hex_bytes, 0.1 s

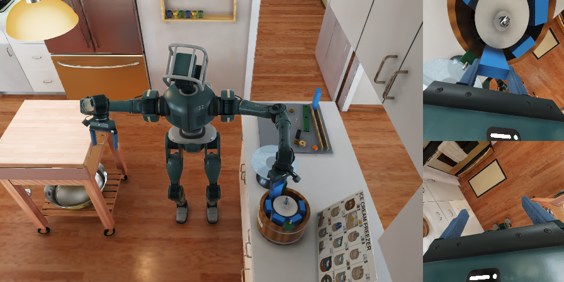R -507 1135 1041, 0 91 -42, -94 15 32, 110. L 308 1268 899, 0 100 0, -88 0 -48, 54. Base. Camera 1507, 0 73 68, 100 0 0

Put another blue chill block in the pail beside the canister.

800800800800800800000803800864800800800936800800800
